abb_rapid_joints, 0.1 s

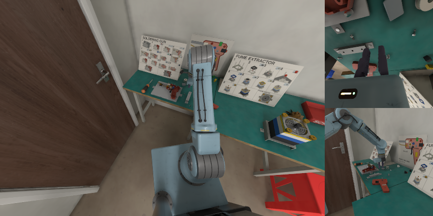R joints 5 53 -16 80 1 58 79, 650 -155 61, 0 0 -100, 86 -51 0, 21. Torso joints 511. Head -9 55. Camera 11 174 688, 57 -8 -82, -15 -99 0
MoveAbsJ [5.4,53.2,-16.1,79.9,1.2,57.6,79.2], vmax, fine, tool0;
g_MoveTo 20.8;
Set_torso [511.5];
Set_head [-8.5,55.0];

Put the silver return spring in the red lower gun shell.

MoveAbsJ [10.8,53.9,-15.9,78.8,0.9,58.1,74.7], vmax, fine, tool0;
